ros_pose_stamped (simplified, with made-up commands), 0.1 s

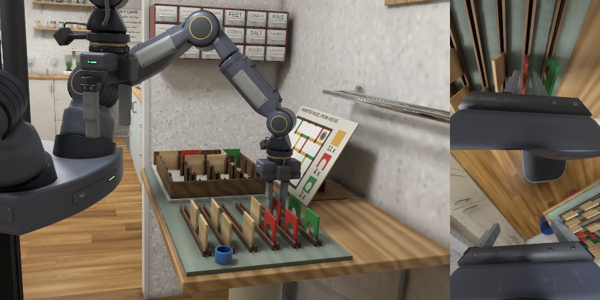R 321 -230 1124, 0 0 -100, 0 100 0, 110. L 575 224 854, -1 0 -100, 88 47 -1, 27. Base. Camera 676 -943 1265, -20 95 -22, 98 22 4
right_pose: {position: {x: 0.3211, y: -0.2300, z: 1.1241}, orientation: {x: 0.000, y: -1.000, z: 0.000, w: 0.001}}
right_gripper: {position: 0.1100}
left_pose: {position: {x: 0.5745, y: 0.2237, z: 0.8542}, orientation: {x: -0.513, y: -0.858, z: 0.002, w: 0.002}}
left_gripper: {position: 0.0267}
base: {forward: 0.0000, left: 0.0000, turn_left: 0.000}

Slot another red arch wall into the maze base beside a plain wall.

left_pose: {position: {x: 0.5745, y: 0.2237, z: 0.8543}, orientation: {x: -0.513, y: -0.858, z: 0.002, w: 0.002}}
left_gripper: {position: 0.0000}
base: {forward: -0.0003, left: 0.0001, turn_left: 0.000}
